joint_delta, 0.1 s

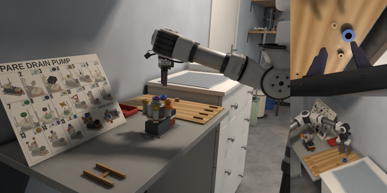R joints -3 106 91 85 73 91 78, 668 -372 105, -1 0 -100, 34 -94 0, 50. Torso joints 613. Base. Camera 419 858 363, 26 -93 -26, -96 -27 1

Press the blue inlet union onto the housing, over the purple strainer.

R545470530456529475505500
